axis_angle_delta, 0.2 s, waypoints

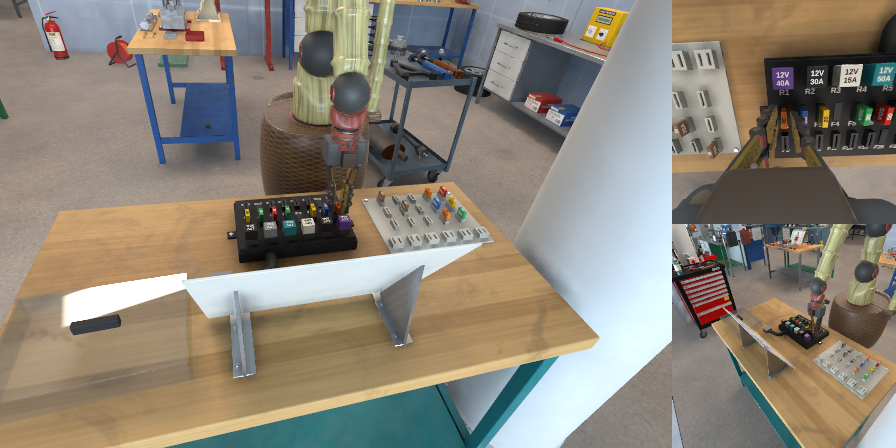R 419 22 73, 1 0 -100, 13 -99 0, 20. Camera 1174 -133 606, -77 16 -61, 13 99 9

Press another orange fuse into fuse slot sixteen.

position: 0.0 0.0 0.5; rotation: 0.44 -0.68 0.59 0.1
